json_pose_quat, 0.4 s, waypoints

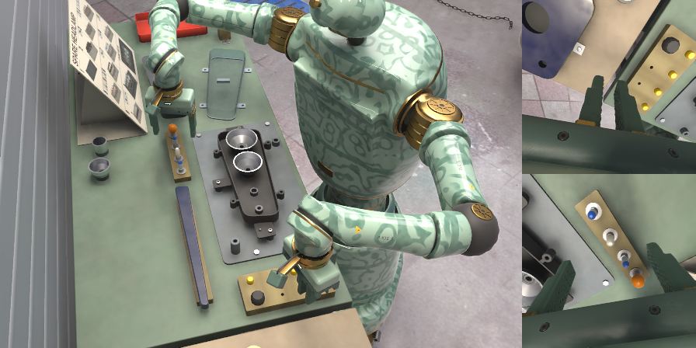R 465 -248 123, 0 0 -100, 71 -70 0, 84. L 541 339 172, 0 0 -100, -14 -99 0, 15. Base. Camera 967 731 1083, -43 -54 -72, -78 62 0
{"right": {"position": [0.465, -0.248, 0.123], "rotation": [0.000, 0.922, 0.387, -0.001], "gripper": 0.084}, "left": {"position": [0.541, 0.339, 0.172], "rotation": [0.002, 0.997, -0.071, -0.002], "gripper": 0.015}, "base": [0.000, 0.000, 0.000]}

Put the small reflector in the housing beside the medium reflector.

{"right": {"position": [0.479, -0.255, 0.122], "gripper": 0.076}, "left": {"position": [0.541, 0.339, 0.173]}}
